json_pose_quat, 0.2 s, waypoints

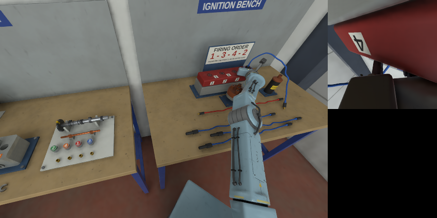R 954 185 150, 96 24 -11, -24 97 0, 31. Base. Camera 5 228 631, 54 37 -76, 56 -83 0
{"arm": {"position": [0.954, 0.185, 0.150], "rotation": [0.662, -0.091, 0.740, 0.080], "gripper": 0.031}, "base": [0.000, 0.000, 0.000]}

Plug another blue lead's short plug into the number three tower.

{"arm": {"position": [0.932, 0.175, 0.157], "rotation": [0.649, -0.077, 0.753, 0.076]}}
